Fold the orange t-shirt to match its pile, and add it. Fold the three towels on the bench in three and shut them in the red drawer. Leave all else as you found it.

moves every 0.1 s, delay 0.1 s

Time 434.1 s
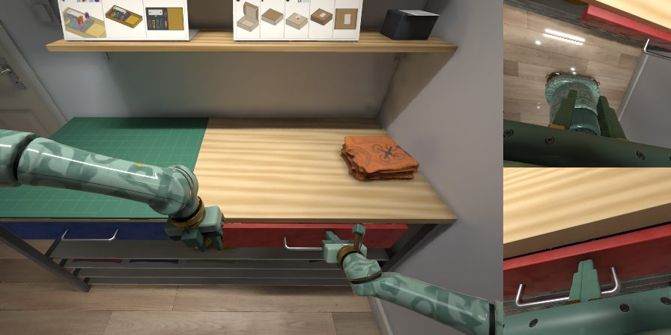C543 R563662342497556583600503501000e609592254 L475624313521598499598479498032e401537298 E500543

R501499507
R500500507
R501500506
R501500506
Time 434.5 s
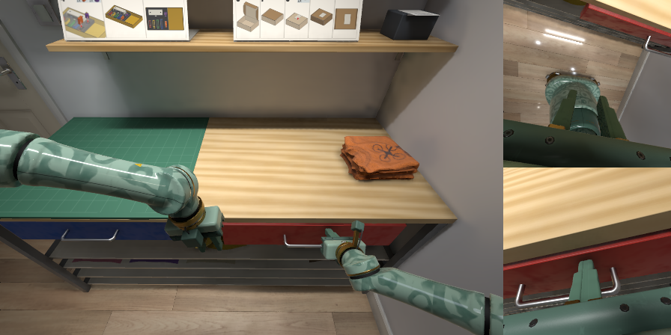C543 R563662345497556583600503501000e609592256 L475624313521598499598479498032e401537298 E500543

R501500506
R501500506501499500500
R501500506
R501499506
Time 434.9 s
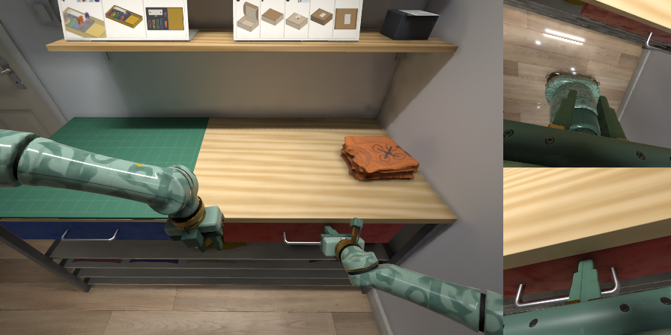C543 R563662347496555583600503502000e608592257 L475624313521598499598479498032e401537298 E500543

R501499506
R501499506
R501500505
R501500505
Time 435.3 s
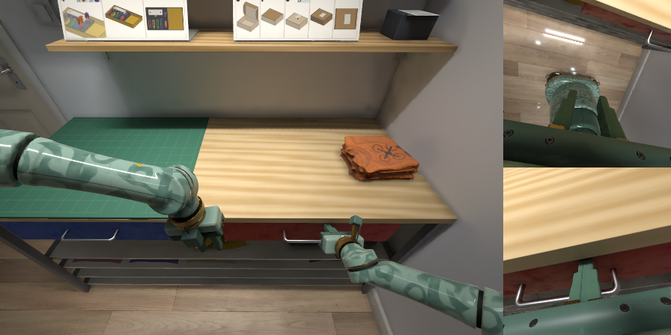C543 R563662349496555583600503503000e607592259 L475624313521598500598479498032e401537298 E500543

hold
R500500501
hold
hold
